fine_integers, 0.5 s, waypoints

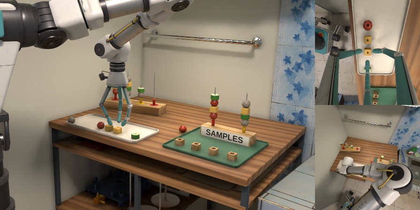R 218 -533 51, 0 0 -100, -18 -98 0, 40, tips 0 -26 200, 23 13 199, -23 13 199. Base. Camera -1031 156 501, 79 -56 -26, -57 -82 2
21848,-53312,5129,-31256,2821,53,3992,0,-2638,19981,2272,1321,19923,-2287,1323,19936,0,0,0

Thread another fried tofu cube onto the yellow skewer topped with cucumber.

21684,-53198,1929,-31259,2730,27,4024,0,-2611,19967,2295,1345,19930,-2311,1346,19943,3,28,0
